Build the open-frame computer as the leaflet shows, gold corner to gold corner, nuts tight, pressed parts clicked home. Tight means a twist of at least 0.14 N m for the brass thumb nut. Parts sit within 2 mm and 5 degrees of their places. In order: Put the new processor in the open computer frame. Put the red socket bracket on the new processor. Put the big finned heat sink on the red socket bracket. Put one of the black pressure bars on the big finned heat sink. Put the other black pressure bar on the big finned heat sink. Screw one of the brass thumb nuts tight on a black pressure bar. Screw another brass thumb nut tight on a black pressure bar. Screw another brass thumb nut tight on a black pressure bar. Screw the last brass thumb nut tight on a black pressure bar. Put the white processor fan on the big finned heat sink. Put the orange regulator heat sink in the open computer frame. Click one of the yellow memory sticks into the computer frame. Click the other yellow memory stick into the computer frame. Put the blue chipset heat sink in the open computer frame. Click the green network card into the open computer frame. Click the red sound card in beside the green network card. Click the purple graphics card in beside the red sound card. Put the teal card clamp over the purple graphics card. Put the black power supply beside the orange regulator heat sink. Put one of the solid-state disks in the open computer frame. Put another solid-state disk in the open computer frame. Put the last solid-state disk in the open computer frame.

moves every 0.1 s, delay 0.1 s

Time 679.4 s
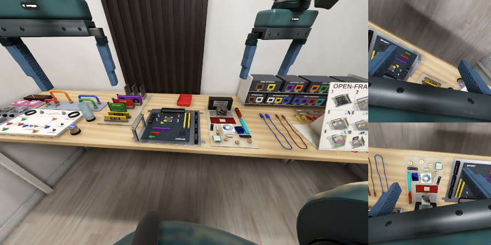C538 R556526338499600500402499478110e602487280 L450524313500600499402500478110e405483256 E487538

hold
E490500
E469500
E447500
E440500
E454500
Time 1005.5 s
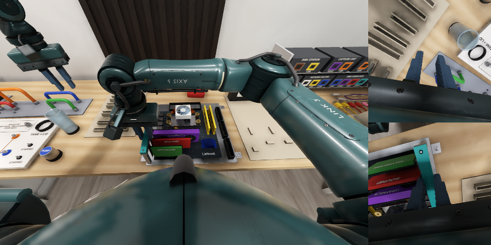C550 R472586310501600500400501498016e546537315 L398566348500600500409500459024e379519277 E500550

R500506499
R500502499
R500499499
R500498499
hold
hold
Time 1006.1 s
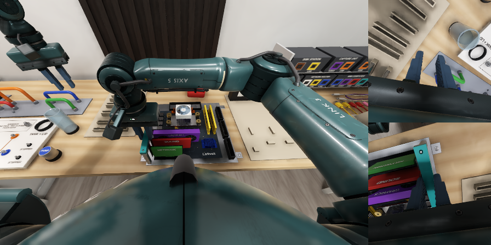C550 R472586309501600500400501498016e546537315 L398565348500600500409500459024e379519276 E500550

R500499500
R500500500500500500510
R500500500500500500506
hold
hold
R500499500
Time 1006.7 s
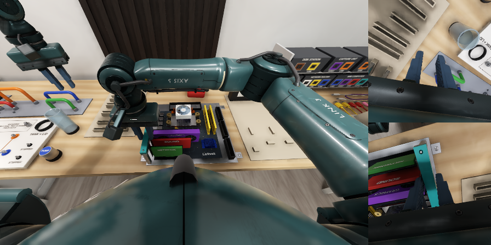C550 R472586309501600500400501498022e546537315 L398566348500600500409500459024e379519276 E500550

R501492500
R503484502500501500500
R512480509500505500500
R522481516500510500500
R532490522500514500500
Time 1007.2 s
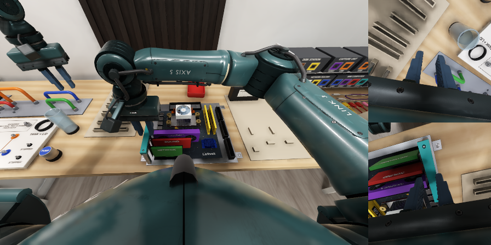C550 R474580311501600500400501501022e548534315 L398566348500600500409500459024e379519276 E500550

R538498527500516500531
R541501529500517500500
R541502529500517500500
R541502530500517500500
R541503529500517499500
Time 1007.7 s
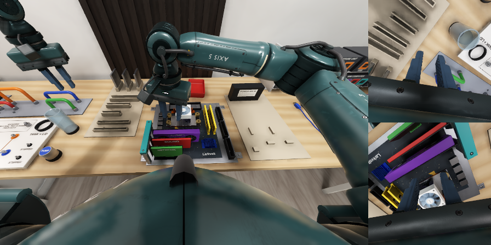C550 R495578325500600500405500531042e568533315 L398566348500600500409500459024e379519276 E500550

R541503529500518499500
R541502529500518500500
R541502529500517500500
R540502529500517500500
R540503530500517500500
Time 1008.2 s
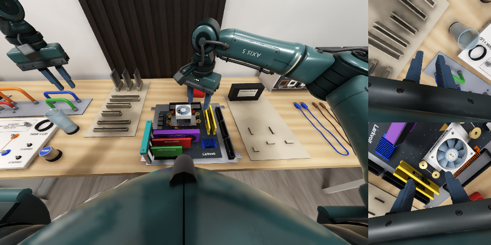C550 R518579341500600499421501561053e586535311 L398566348500600500409500459024e379519276 E500550

R541503530500517499500
R541502529500517499500
R541502529501517500500
R541502529501517500500
R540503529500517500500
